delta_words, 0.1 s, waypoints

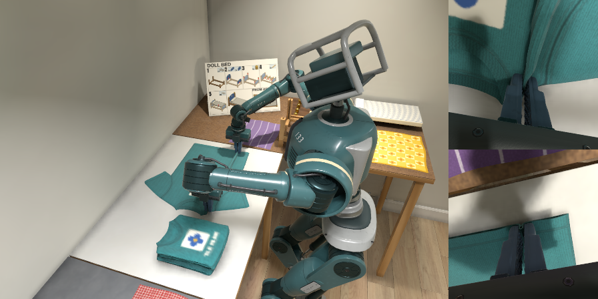R 41 937 1280, -1 100 1, 95 1 -32, 5. L -89 938 903, 0 100 1, 95 0 -30, 5. Base. Camera 1732, -2 59 81, 100 3 0

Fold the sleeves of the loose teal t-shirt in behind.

R right 2 up 26 near 1 tipright 1 open 2 L right 1 up 27 near 2 tipaway 0 open 1 B500500500
